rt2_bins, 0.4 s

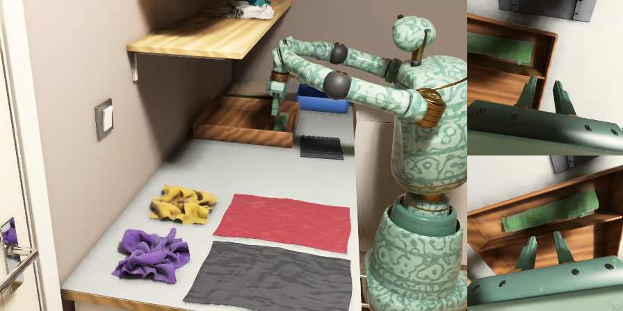R 628 -90 146, 7 -1 -100, 4 100 0, 31. L 633 93 144, 8 1 -100, 3 100 1, 31. Base. Camera 456 1936 740, 16 -91 -39, -98 -19 3

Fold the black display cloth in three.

0 128 128 128 128 128 128 182 128 128 128 128 128 128 183 131 192 128
